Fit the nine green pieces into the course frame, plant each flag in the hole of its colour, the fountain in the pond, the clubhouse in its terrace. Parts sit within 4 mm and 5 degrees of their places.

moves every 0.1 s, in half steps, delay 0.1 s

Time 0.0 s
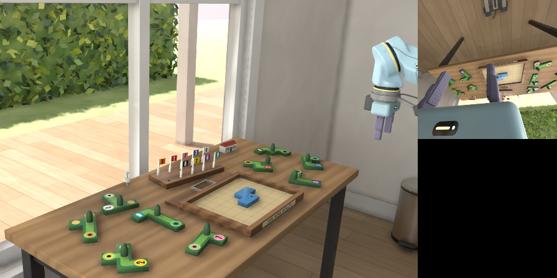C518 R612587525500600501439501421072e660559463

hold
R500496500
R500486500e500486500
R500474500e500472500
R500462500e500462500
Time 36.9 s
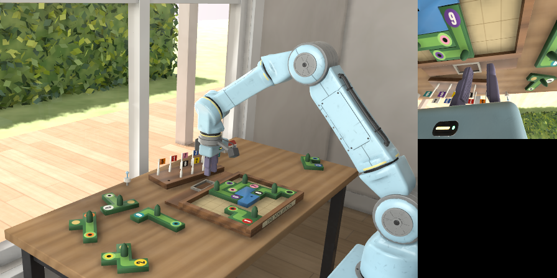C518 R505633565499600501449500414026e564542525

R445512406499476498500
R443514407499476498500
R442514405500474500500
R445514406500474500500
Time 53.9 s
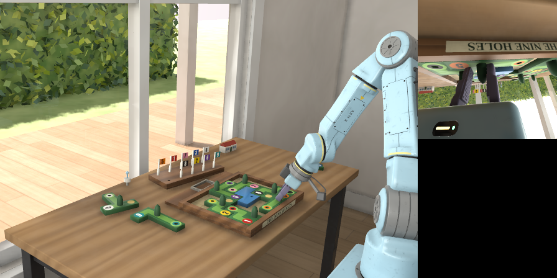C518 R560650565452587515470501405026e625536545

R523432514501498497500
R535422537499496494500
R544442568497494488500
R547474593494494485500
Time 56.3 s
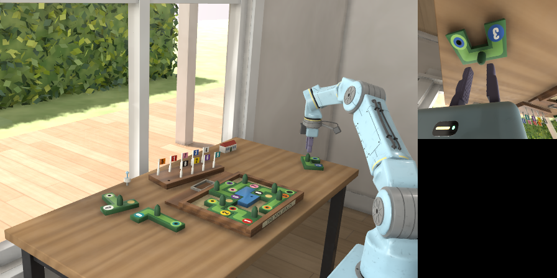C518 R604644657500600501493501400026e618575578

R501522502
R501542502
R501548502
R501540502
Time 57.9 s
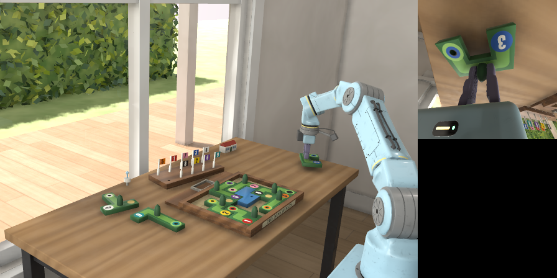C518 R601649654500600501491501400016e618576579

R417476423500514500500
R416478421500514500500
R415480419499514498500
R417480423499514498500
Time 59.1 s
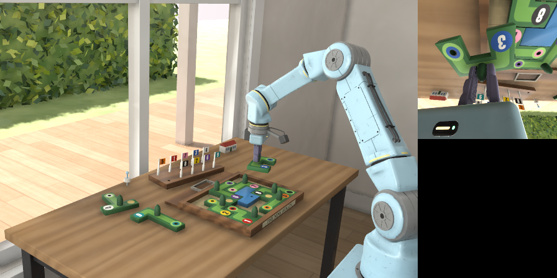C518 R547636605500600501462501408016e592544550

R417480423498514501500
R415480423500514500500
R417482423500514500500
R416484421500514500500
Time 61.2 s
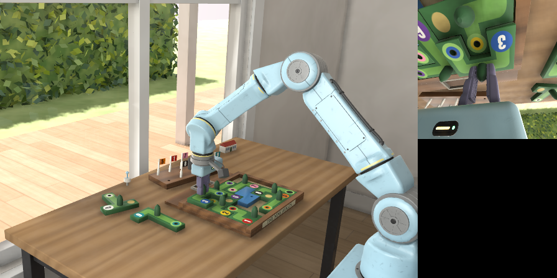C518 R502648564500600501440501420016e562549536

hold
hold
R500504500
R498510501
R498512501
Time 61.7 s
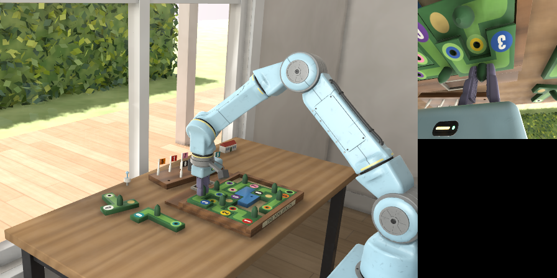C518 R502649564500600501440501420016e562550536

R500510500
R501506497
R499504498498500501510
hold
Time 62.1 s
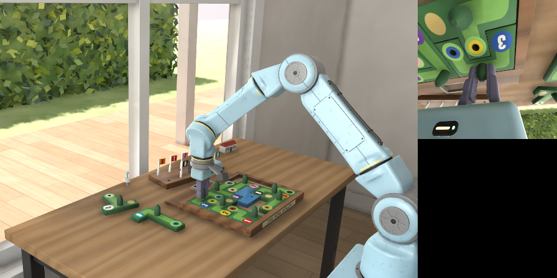C518 R502651564500600501440500420016e561551536

R501500502500500500500
hold
R500496500
R499480498
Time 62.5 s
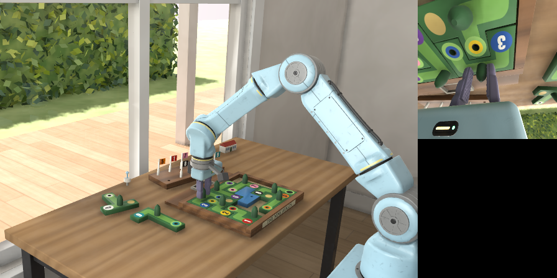C518 R502651564500600500440500420026e561551537

R494458496
R478434494502502504500
R455422491504504505500
R426446484507504506500
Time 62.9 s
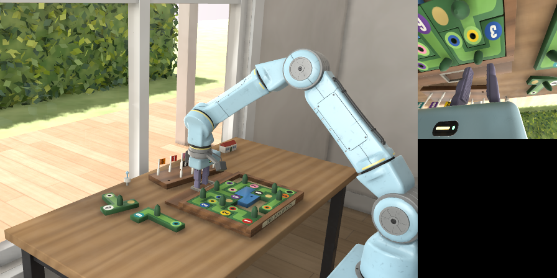C518 R499640563498600501439500421026e563548534

R400478480508506509500
R391506479508506509500
R386518477509508511500
R388524478509508511500
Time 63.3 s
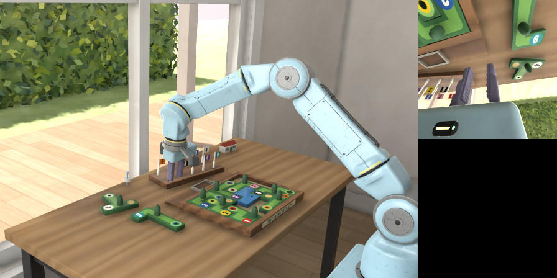C518 R477636559492599507435501424026e554552529

R391524479509506511500
R388526478509506511500
R394526480509508511500
R415520484508506509500
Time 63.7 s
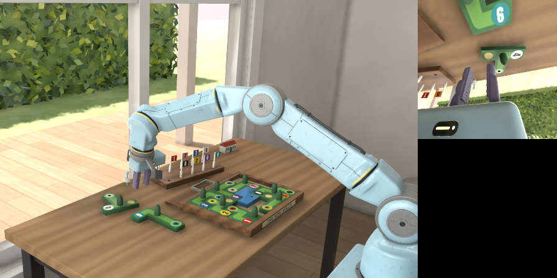C518 R453641554485598515431500427026e538568524

R438514487507504506500
R467508495503502503500
hold
hold
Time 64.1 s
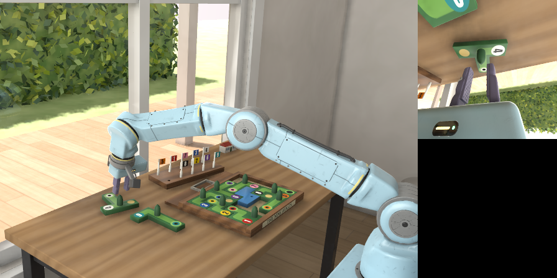C518 R442643552482597519429501429026e528582519

hold
R499522503
R497542503
R495548504
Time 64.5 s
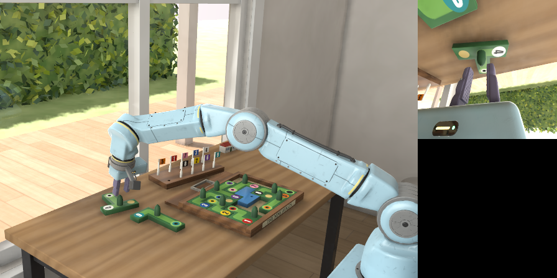C518 R442646553482597519429500429026e528583519

R497538503
R500522504
R502510506500500500474
hold
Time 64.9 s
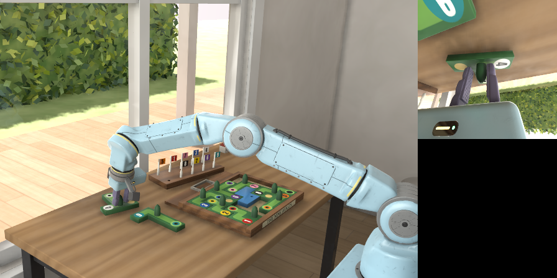C518 R441653553482597519429500429026e527587520

hold
hold
hold
hold
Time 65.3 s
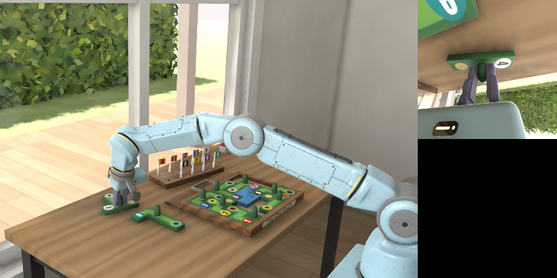C518 R442653554482597519429500429017e527587520

R502496499
R513480499500504500500
R528464499500510500500
R552462499500520500500
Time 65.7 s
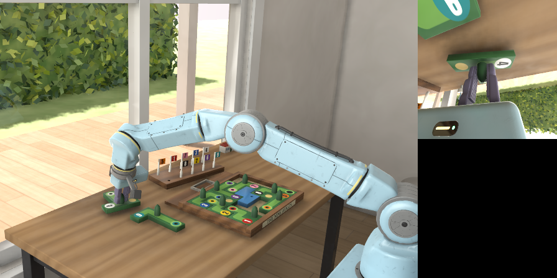C518 R443651554482596519428500431016e528585520

R576470500500530500500
R593472499500536500500e555404492
R601472498500538500500
R607472500499542498500
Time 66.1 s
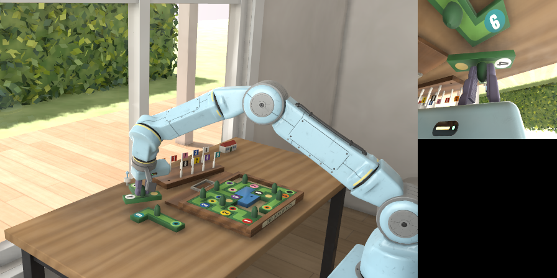C518 R458645553485596522416500446016e537566519

R608470499499542498500
R610470498499542498500
R608470499499542498500
R608472499499542498500
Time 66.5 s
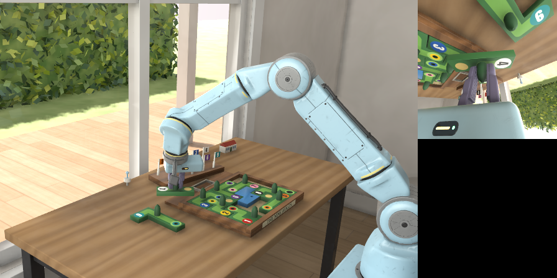C518 R481638553493597525403499474016e550548513

R606472498499542498500
R608472499502542499500
R611474500502542499500
R612482498499544498500
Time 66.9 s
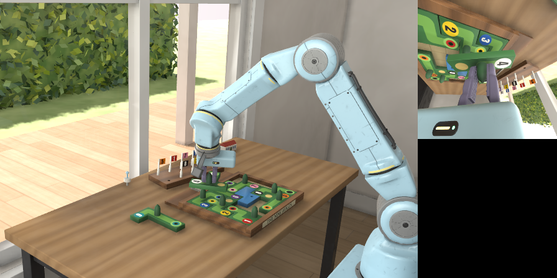C518 R508632552502596526400499510016e563536507

R612496498499544498500
R600524500499538498500
R581556500500532500500
R553570501500522500500
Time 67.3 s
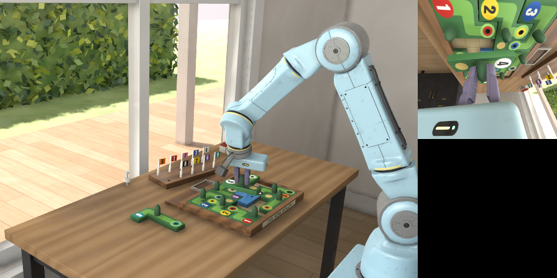C518 R531634552509597524408499539016e574529504

R523562499
R507538501499502498500
R502516499
R500502500
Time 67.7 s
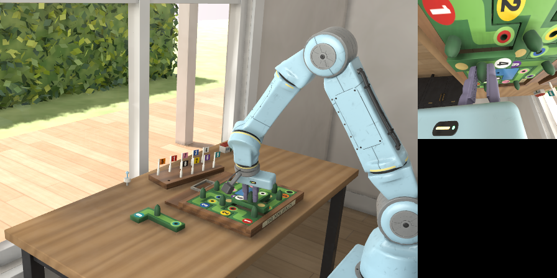C518 R536645552512597523411500545016e569532506

hold
hold
R500502500
R500506500500502500500
R498508501
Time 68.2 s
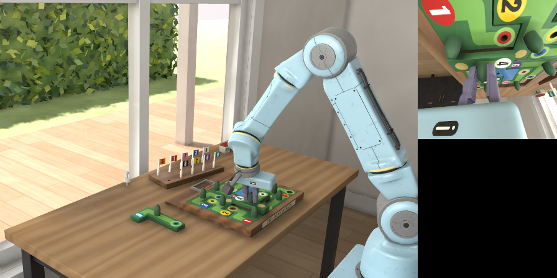C518 R536646552512597523411500545016e568533506

R498506501
R500506500
R502506499
R500506500
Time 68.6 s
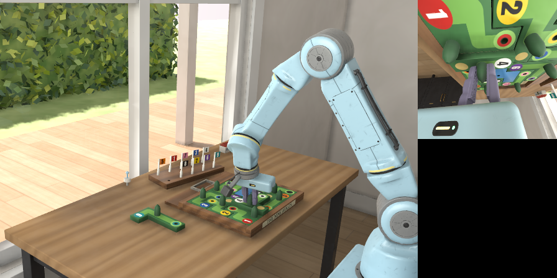C518 R536647552512597523411500546016e567534506

hold
hold
hold
R500504500
R500510500
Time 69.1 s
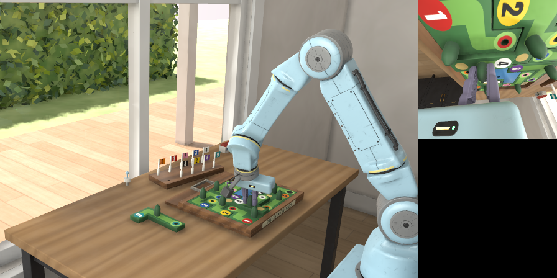C518 R536648552512597523411500546016e566534507

R500512500
R500510500
R500506500
R500502500500500500510
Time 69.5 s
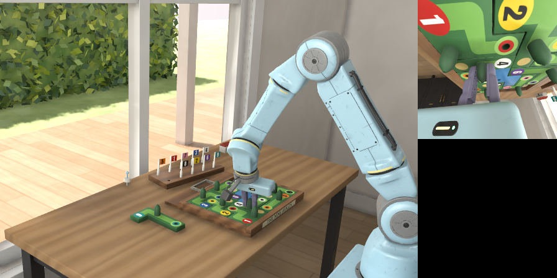C518 R536650552512597523411500546016e565535507

hold
hold
hold
R498496501
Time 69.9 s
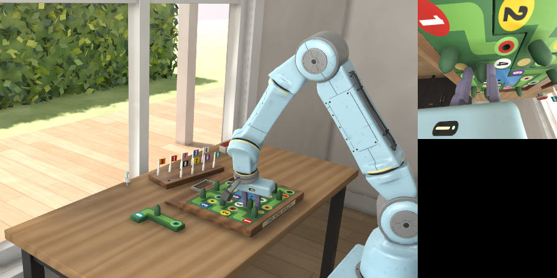C518 R536651552512597523411500546026e565535507

R496478500
R490456498498502501500
R467440490496504502500
R437438486495506504500
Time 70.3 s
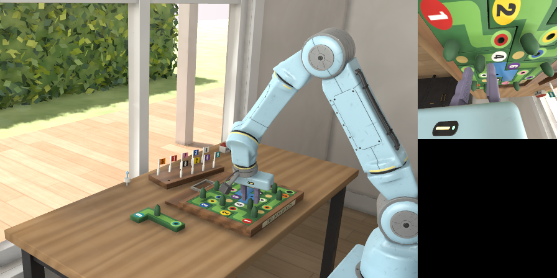C518 R534644552512597522412500547026e568533506

R410464484492508506500e483510507
R391492484490510507500e454530520
R383512485490510507500
R382518483488510507500
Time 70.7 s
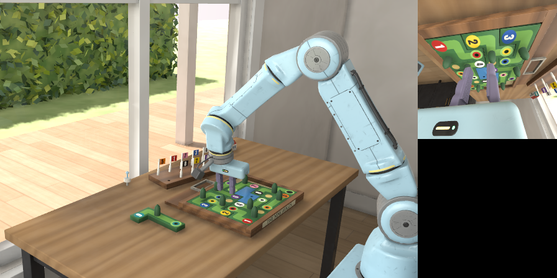C518 R513638548509598515415499553026e565535507

R385518486488512507500
R382518488489512509500
R383518485489510509500
R387518485491510508500
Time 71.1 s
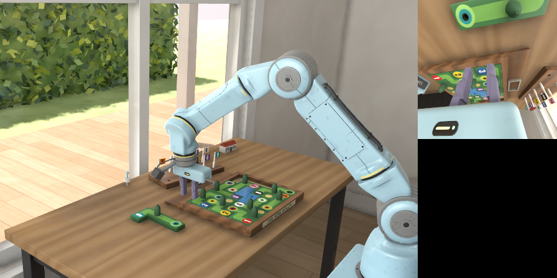C518 R491641546505600507419500559026e550547510

R408516489492508508500
R436512493494506507500
R466506497
hold
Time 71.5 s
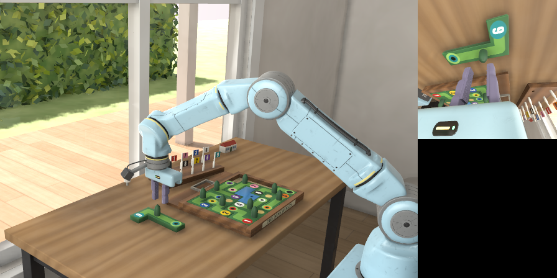C518 R470644543500600500424500564026e539560513

hold
hold
R500522500
R501542502
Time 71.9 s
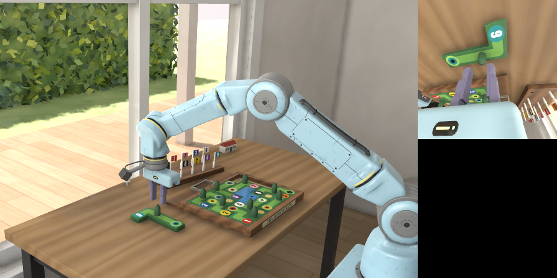C518 R469644543499600500423499564026e539561513

R501548502
R500538500
R503524497
R505508496500498500473
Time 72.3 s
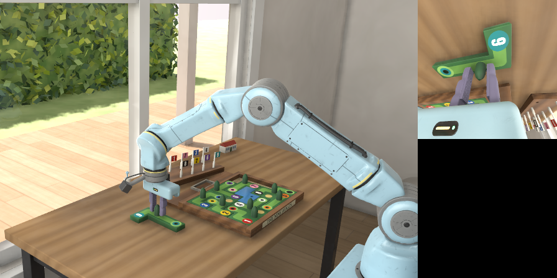C518 R470654543500600500423500564026e536564514

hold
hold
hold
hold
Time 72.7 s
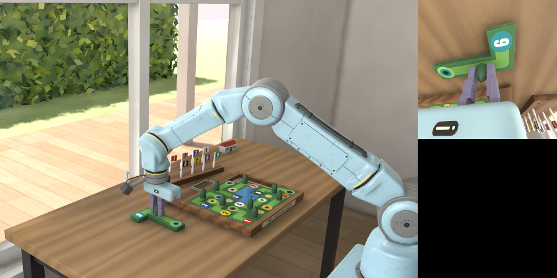C518 R470654543499600500423499564017e536564514

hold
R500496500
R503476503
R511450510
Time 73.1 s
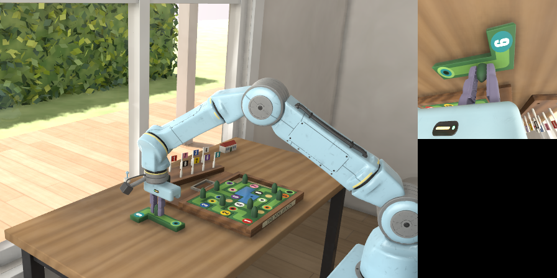C518 R470654543500600500423499564016e536564514

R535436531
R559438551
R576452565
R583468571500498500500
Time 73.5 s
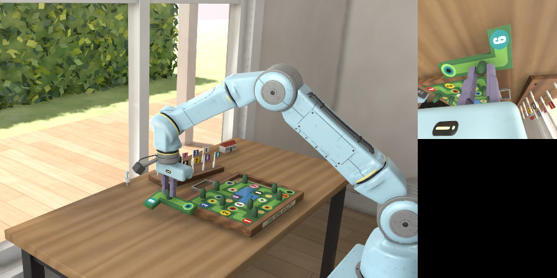C518 R480640551499600501423499564018e544556515

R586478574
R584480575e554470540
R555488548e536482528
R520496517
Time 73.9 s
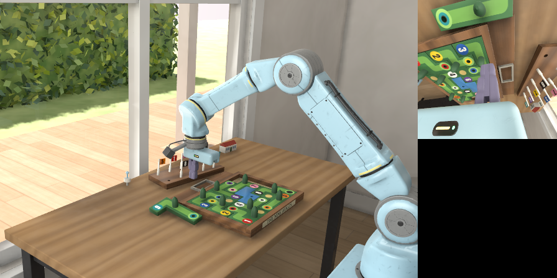C518 R498635566499600501422499563000e556547523

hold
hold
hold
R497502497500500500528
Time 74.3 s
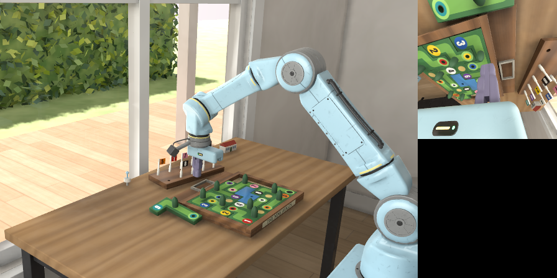C518 R499635567499600501422499563000e557546524

R484508487506502498500
R464516472510504493500
R441526454516506491500
R431530447518506490500
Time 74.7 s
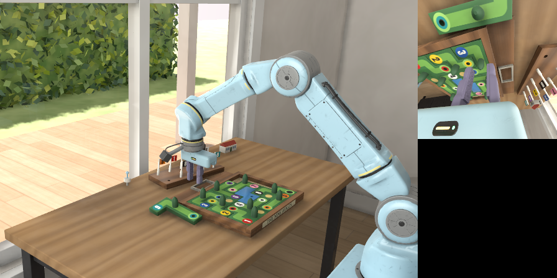C518 R495637564502600504423499564024e554548521

R437526451516506491500
R456520464512504493500
R480510483507502497500
R492504492
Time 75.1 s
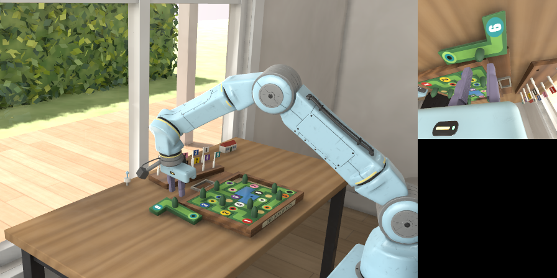C518 R482643554509598516426496567028e542556511

hold
hold
R500518500501498502500
R501536502500498504500
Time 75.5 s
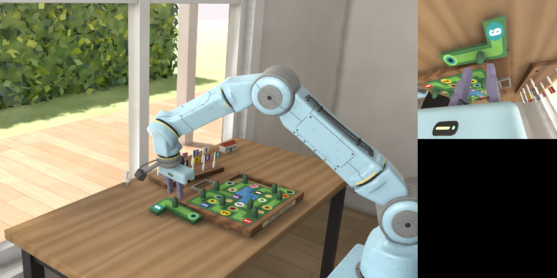C518 R481643553509598517426495567028e541556510

R501542502499498503500
R503536501
R503522497
R503506497500500500472
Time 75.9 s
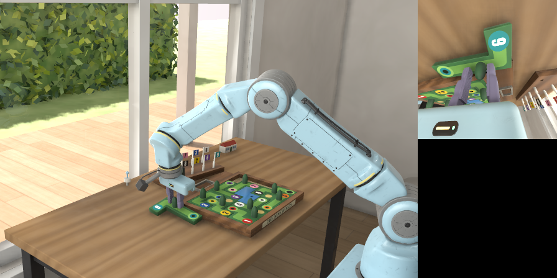C518 R482652553507598516425494566028e539559511

hold
R502500499
hold
hold
